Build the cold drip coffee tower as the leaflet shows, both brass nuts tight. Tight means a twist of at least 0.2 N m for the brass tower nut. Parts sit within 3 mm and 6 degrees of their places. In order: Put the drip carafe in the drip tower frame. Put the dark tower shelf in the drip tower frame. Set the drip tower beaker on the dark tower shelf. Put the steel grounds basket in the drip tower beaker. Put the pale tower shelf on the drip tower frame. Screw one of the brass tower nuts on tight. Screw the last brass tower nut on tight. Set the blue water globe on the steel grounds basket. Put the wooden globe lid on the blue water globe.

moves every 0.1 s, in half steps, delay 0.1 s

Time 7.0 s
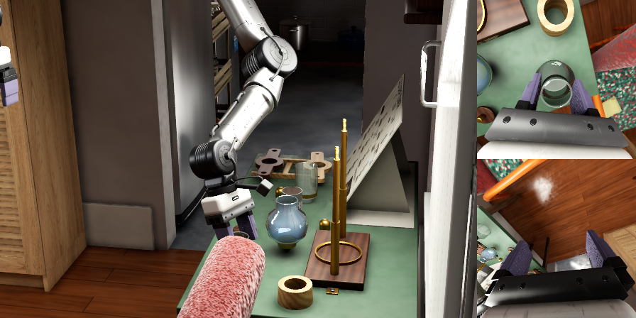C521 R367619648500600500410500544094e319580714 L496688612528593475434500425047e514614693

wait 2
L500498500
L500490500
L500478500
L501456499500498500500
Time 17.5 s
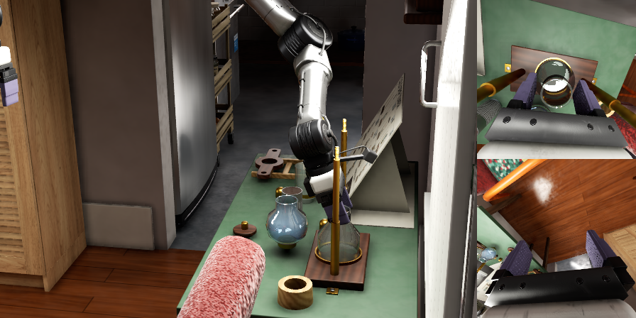C521 R367619648500600500410500544094e319580714 L550683633537592492480500402068e535606711

hold
hold
hold
hold
L500494500
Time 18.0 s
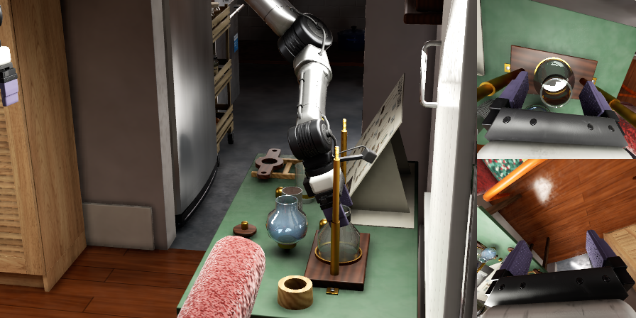C521 R367619648500600500410500544094e319580714 L550683633537592492480500402089e535606711

L500482500
L500460500501498501500
L500436500500494503500
L489424503499488504500e532468513
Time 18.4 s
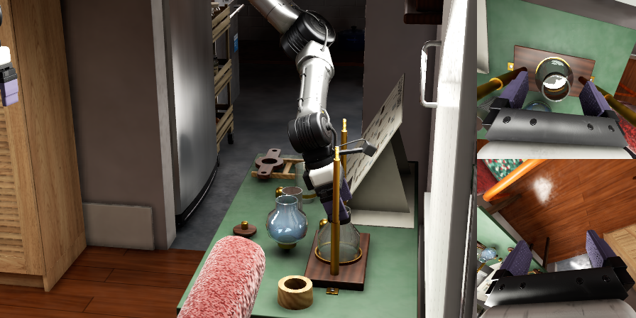C521 R367619648500600500410500544094e319580714 L550678633537593493481500402089e537604712

L470426507499484507500
L442442512499480510500
L416466518499476510500
L405492535499472510500
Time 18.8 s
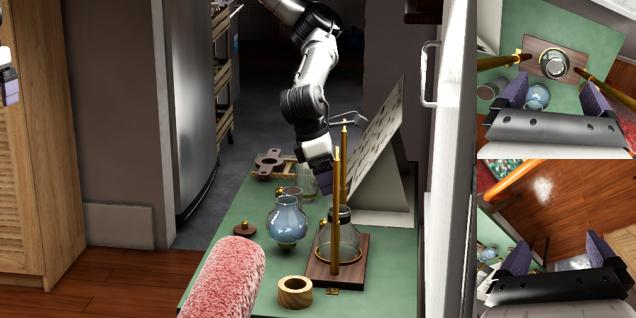C521 R367619648500600500410500544094e319580714 L542664635533594495493498400089e542600715

L412508556497472511500
L430516580497472511500e484532564
L450522597497472511500e490524583
L464524606497470511500e490520598
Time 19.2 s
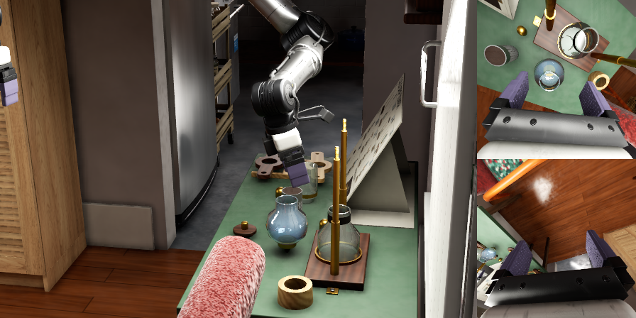C521 R367619648500600500410500544094e319580714 L525665648526597499513496401089e538607723

L475526612496470513500
L484526614497472511500
L490524615499472513500
L490524615499472513500e475494614
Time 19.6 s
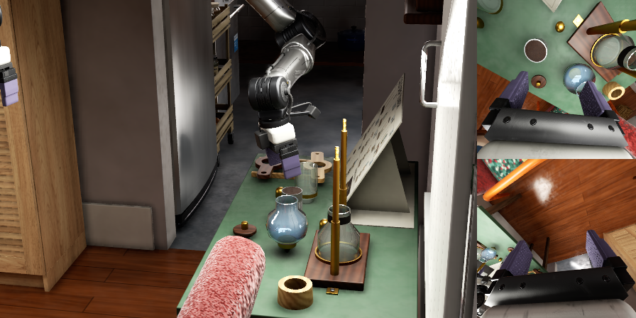C521 R367619648500600500410500544094e319580714 L521670671518598501534495406089e535610745

L491524613496470513500e473488614
L492526615497470511500e466484613
L491524613497472511500e458480612
L491524613497472511500e454472607
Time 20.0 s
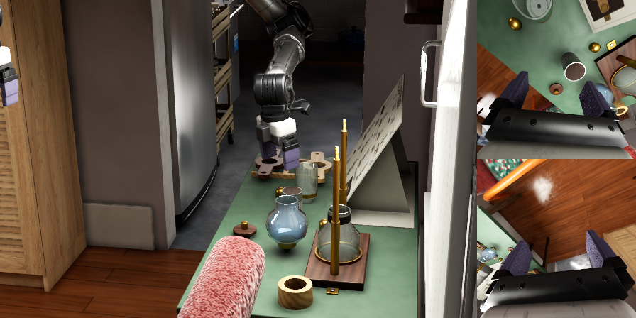C521 R367619648500600500410500544094e319580714 L519675694509600502553497415089e529609768

L491524613497472511500e450468603
L491524613499476510500e450462595
L492524612499486507500e454456587
L494524613e440460585
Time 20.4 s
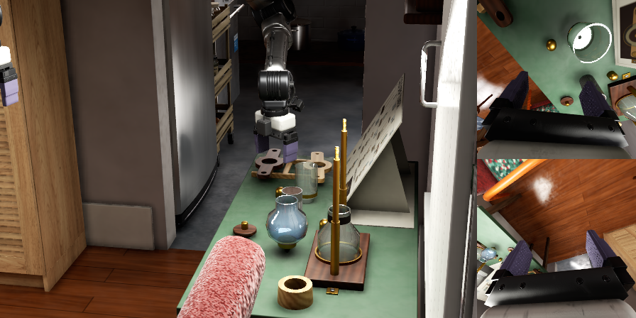C521 R367619648500600500410500544094e319580714 L517680717501600501567500426089e519602789

L494524613500498500500e409474582
L492524612e403476573
L492524612e428464560
L495522612
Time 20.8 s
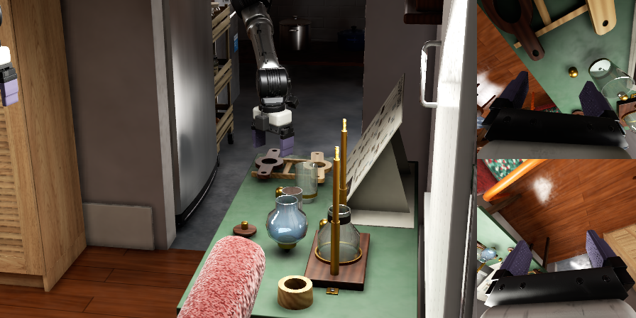C521 R366619648500600500410500544094e319580714 L516685740500600501569500427089e503596806

L495522612
L494528605
L494534596e465476524
L497538571e469496511
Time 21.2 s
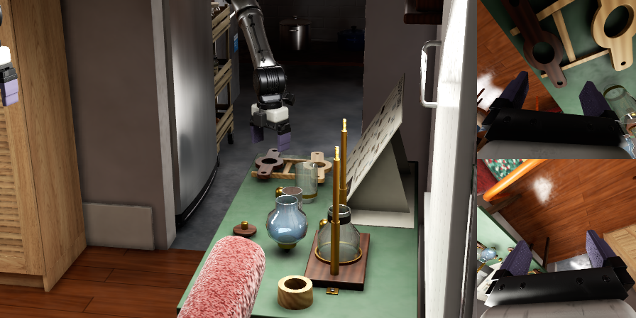C521 R367619648500600500410500544094e319580714 L515690762500600501568500427089e495586815

L497540542e482512498
L499534516
L500522503
L500512500
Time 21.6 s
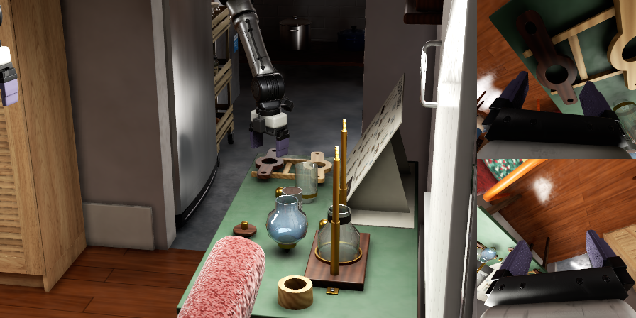C521 R367619648500600500410500544094e319580714 L515698770500600501568500427089e491587816

L500504500
hold
hold
L500508500
L500518500499500501500
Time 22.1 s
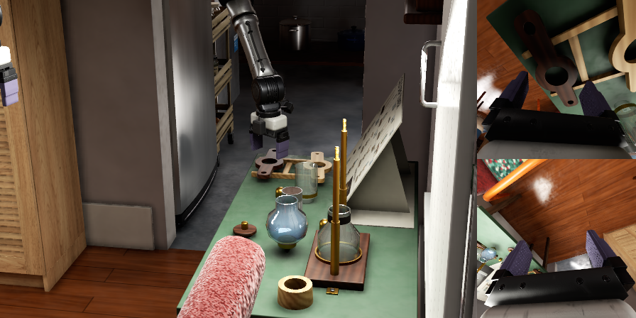C521 R367619648500600500410500544094e319580714 L515699770501600501568500427089e491588815

L500532497
L501540499
L499538499
L500526500
